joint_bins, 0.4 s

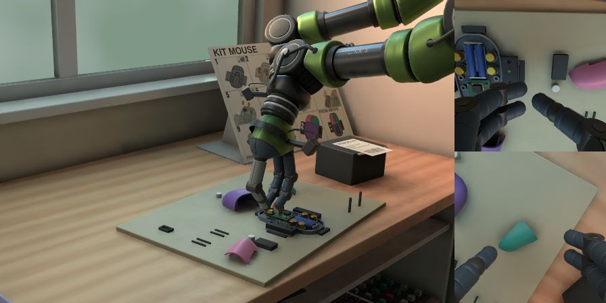R joints -18 26 45 39 -83 68, 532 -2 92, 0 0 -100, 52 -86 0, 71, tips 0 -44 146, 12 43 146, -12 43 147. L joints -12 -6 84 -39 -85 -76, 404 224 71, 0 -1 -100, 7 100 -1, 5, tips 0 10 143, 12 -12 145, -12 -11 145. Torso joints 802. Base. Camera -137 1069 457, 58 -77 -29, -79 -61 3

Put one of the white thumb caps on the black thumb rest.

128 127 129 128 128 128 144 128 128 128 128 128 128 128 128 128 146 140 102 128 138 139 30 128 141 134 128 119 132 128 118 132 128 128 128 128
